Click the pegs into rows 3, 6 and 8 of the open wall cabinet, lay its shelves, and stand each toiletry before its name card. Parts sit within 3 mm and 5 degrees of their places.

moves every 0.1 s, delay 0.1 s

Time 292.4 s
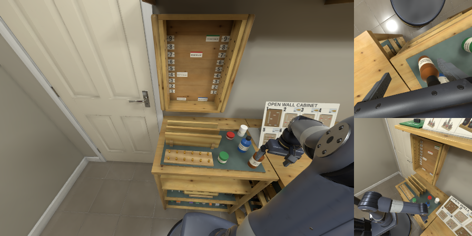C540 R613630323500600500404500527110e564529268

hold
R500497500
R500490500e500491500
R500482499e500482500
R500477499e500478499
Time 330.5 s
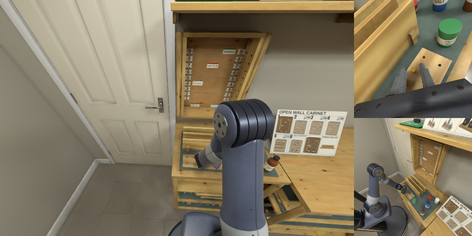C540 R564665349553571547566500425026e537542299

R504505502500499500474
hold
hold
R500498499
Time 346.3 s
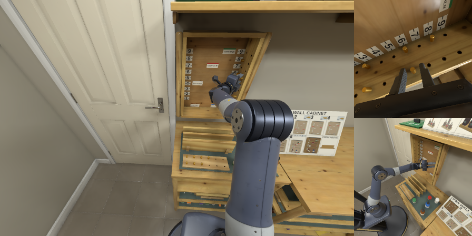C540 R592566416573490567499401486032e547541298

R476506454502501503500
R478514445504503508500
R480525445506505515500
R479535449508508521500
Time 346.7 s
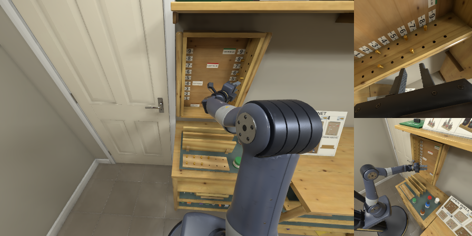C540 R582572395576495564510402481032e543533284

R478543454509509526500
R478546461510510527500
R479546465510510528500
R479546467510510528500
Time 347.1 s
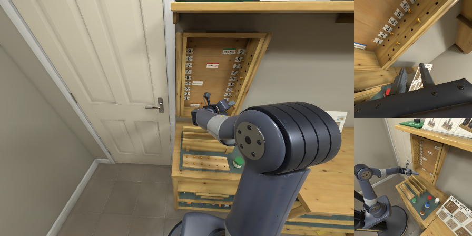C540 R572591377582518554543417464032e539531278

R478546467511510529500
R477547467511510529500
R476547467510510529500
R476546469510510528500
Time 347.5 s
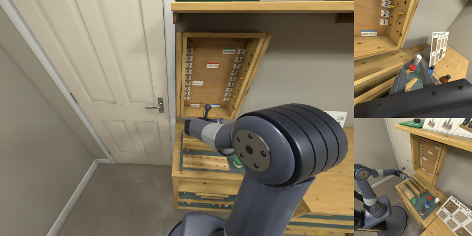C540 R561611363576544548565448444032e537530275

R475547469510509529500
R476548470510509528500
R479552472509509525500
R483555479507507521500
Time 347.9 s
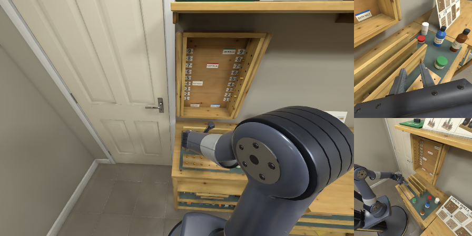C540 R551633350561564546569485429032e535530273

R489554486505504515500
R495549493503502509500
R499538497501501505500
R501523499
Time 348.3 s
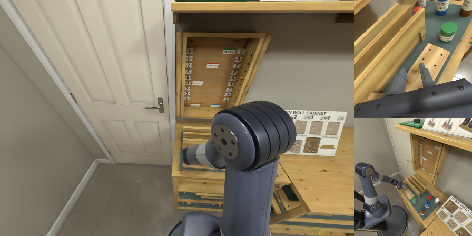C540 R548654346553571547567499426032e530535286

R501511500
hold
hold
R501499499
hold
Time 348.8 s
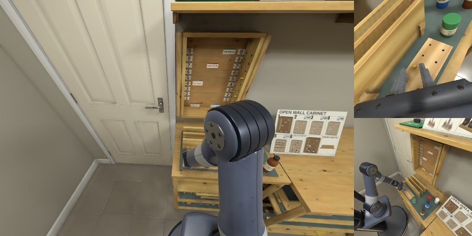C540 R548657346552571547567500426032e529537289

R502502501501500500488
R504507503
R508513506500500500500
R511519508
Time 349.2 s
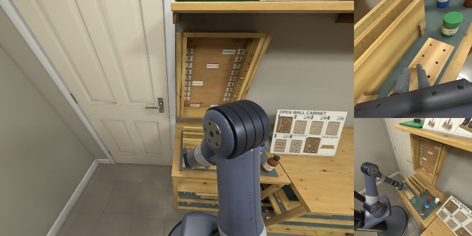C540 R550660348553570548567500426020e529539292

R511520508
R509515506
R505508504500500500481
hold
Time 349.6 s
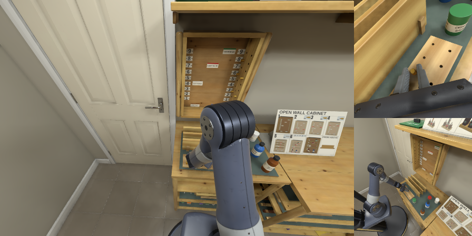C540 R553667351553571547567500426020e529544300

hold
R501500499
R501500499
hold
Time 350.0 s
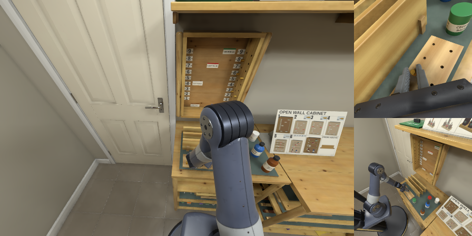C540 R553667351553571547567500426012e529544300

hold
hold
R501495499
R501487499
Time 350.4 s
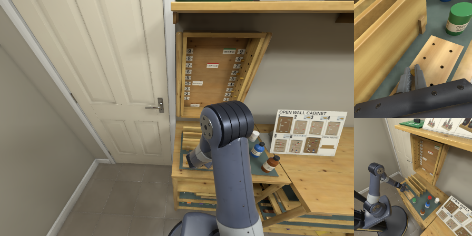C540 R553666351553571547567500426011e530544299

R501473500499499497500
R502457503497498492500
R506446507496497485500
R510439511494495479500
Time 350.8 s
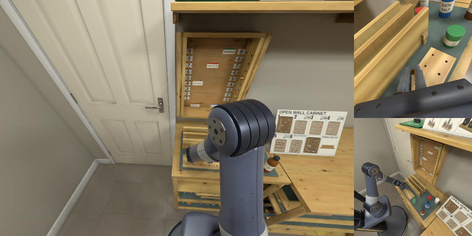C540 R554649352559566547569489428011e532536288

R513436516493494476500
R517436520492494475500
R521436524492494474500
R523438526493494474500
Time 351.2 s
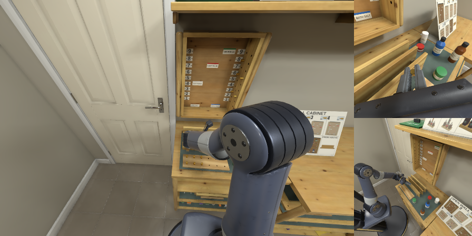C540 R561622361575547546565456438011e535532280

R524440527493494474500
R524440528493494474500
R523440528493493474500
R523440528493493474500
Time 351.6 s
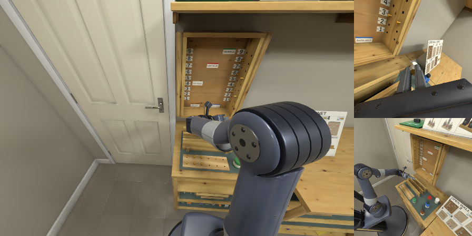C540 R571596373584522550549428451011e538531279

R523439529493493474500
R522441528493494475500
R522441529493493475500
R521442530493493475500
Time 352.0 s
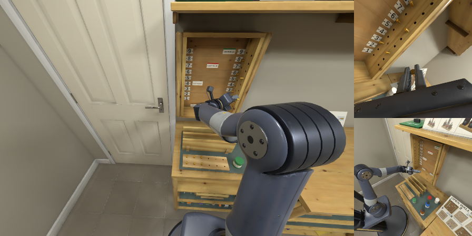C540 R580571386582497557522409464011e542531279

R520447532494494478500
R517458535495495483500
R515469538497497489500
R513478539499498494500
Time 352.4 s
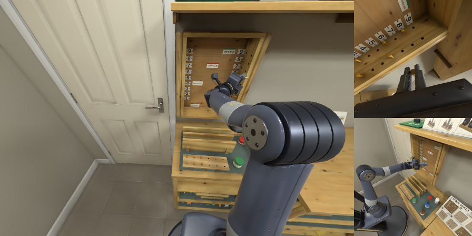C540 R588552401576482563500404472011e545533285

R510487532
R506493520
R503497510
hold
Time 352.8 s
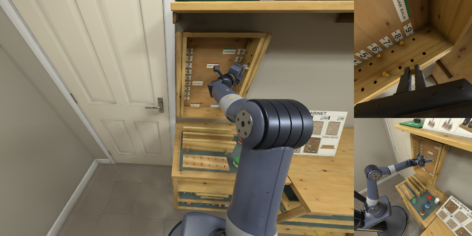C540 R591548411575480564499404472011e546537292

hold
hold
R501497507500499500500
R502494515
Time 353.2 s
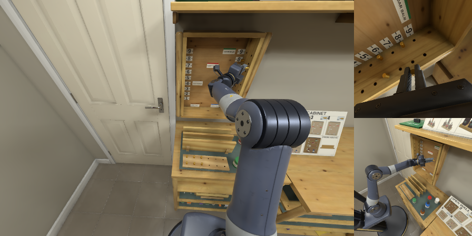C540 R591547413574480564499404472011e546538293

R503494518500499499500
R503494516
R504496510
R505497504
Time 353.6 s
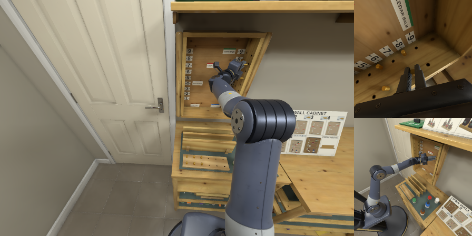C540 R592545420573480565498404472011e547541299

R509498500
R512498498
R513499498
R514499498
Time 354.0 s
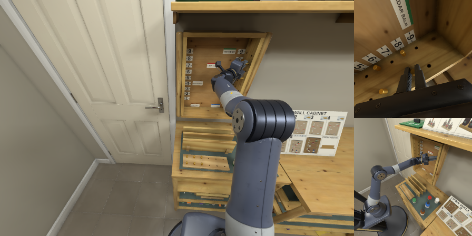C540 R595545421573480565498404472011e549542299

R512499498
hold
R503499498
R500499498
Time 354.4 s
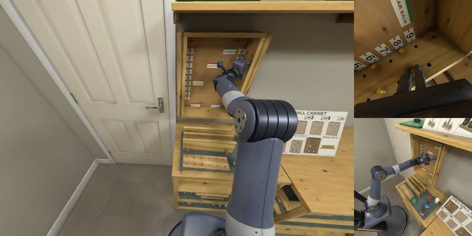C540 R596545420573480566498404472011e549541299

R500499498
hold
R501499498
hold
R501499498500500501521
hold
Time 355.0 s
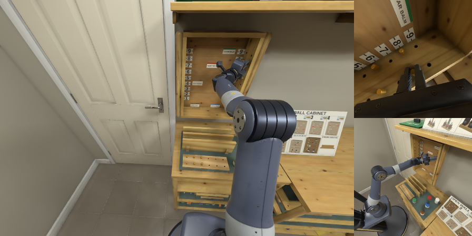C540 R596545421573480565498404472011e549542299

hold
hold
hold
hold
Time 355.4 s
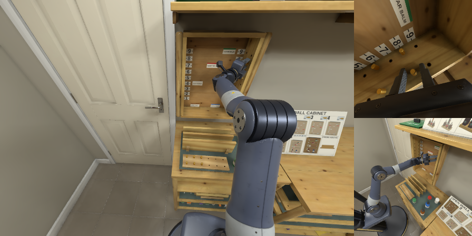C540 R596545420573480565499404472032e549542299

R499499498
R495500494
R489502488
R481504477
R476507467
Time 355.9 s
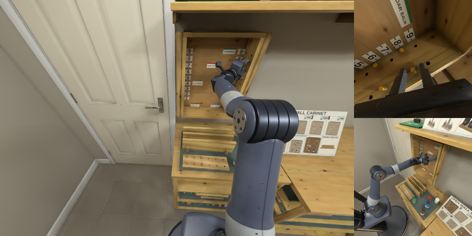C540 R592546417573480565499404472032e547539294

R477515460497496502500
R480526460494492505500
R482542470490487509500
R482556485486484512500
